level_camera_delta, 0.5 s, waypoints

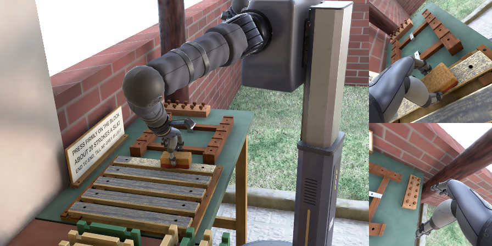R 112 406 1679, 0 100 0, -83 0 55, 96, tips 15 -12 123, 21 106 124, 4 106 125, -13 107 122, -28 104 102. L -68 649 1226, 0 100 0, -30 0 -96, 47, tips 22 -14 124, 24 -78 125, 6 -76 125, -10 -43 56, -22 -42 51. Base. Camera 691, -2 39 92, 100 5 0

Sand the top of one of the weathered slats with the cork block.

R498500500500500500500 L309508557500500501486t499456485i498522495m500521493r500501500l500500500 B500500500
